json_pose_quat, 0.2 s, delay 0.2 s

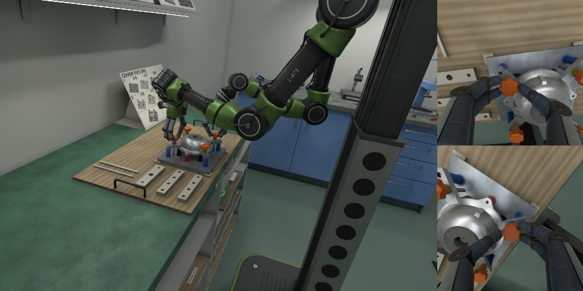R 444 -72 114, 0 0 -100, -79 -61 0, 26, tips 0 -21 144, 12 22 146, -12 22 146. L 570 56 114, 0 1 -100, -21 -98 -1, 26, tips 0 22 144, 12 -22 146, -12 -21 146. Base. Camera 142 983 560, 23 -88 -41, -94 -31 12
{"right": {"position": [0.444, -0.072, 0.114], "rotation": [0.001, -0.897, 0.443, 0.002], "gripper": 0.026, "thumb": [0.000, -0.021, 0.144], "index": [0.012, 0.022, 0.146], "middle": [-0.012, 0.022, 0.146]}, "left": {"position": [0.570, 0.056, 0.114], "rotation": [0.003, -0.994, 0.107, -0.001], "gripper": 0.026, "thumb": [0.000, 0.022, 0.144], "index": [0.012, -0.022, 0.146], "middle": [-0.012, -0.021, 0.146]}, "base": [0.000, 0.000, 0.000]}

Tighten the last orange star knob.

{"right": {"position": [0.442, -0.071, 0.114], "rotation": [-0.002, -0.999, 0.055, -0.001], "gripper": 0.028, "thumb": [0.000, -0.023, 0.144], "index": [0.012, 0.023, 0.146], "middle": [-0.012, 0.023, 0.146]}, "left": {"position": [0.571, 0.056, 0.115], "rotation": [0.000, -0.956, -0.294, 0.000], "gripper": 0.028, "thumb": [0.000, 0.023, 0.144], "index": [0.012, -0.023, 0.146], "middle": [-0.012, -0.022, 0.146]}}
